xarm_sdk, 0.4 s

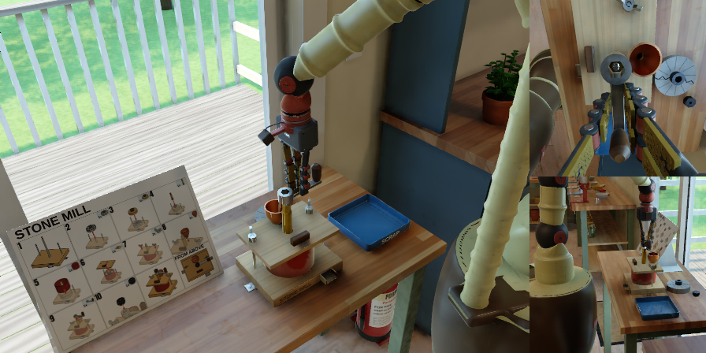R 358 410 248, 3 -4 -100, 93 37 1, 17. Camera -508 666 892, 81 -16 -56, -23 -97 -5
arm.set_servo_cartesian([358.1, 410.5, 248.0, 179.6, 2.9, 111.5])
arm.set_gripper_position(111)

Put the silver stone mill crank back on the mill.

arm.set_servo_cartesian([357.3, 412.1, 239.0, 179.4, 5.9, 111.4])
arm.set_gripper_position(52)
